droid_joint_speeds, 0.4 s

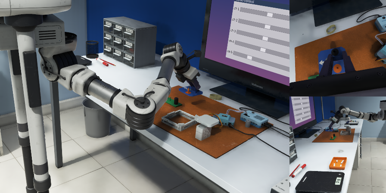R joints 65 75 -75 116 -123 78 39, 818 -60 859, 64 8 -76, 12 -99 0, 27. Torso joints 520. Base. Camera -45 -1137 1384, 45 80 -40, 88 -47 5

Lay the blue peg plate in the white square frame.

[0.07, 0.06, -0.09, 0.40, -0.40, 0.82, 1.31, 1.00, 0.000, 0.000, 0.000, 0.000]
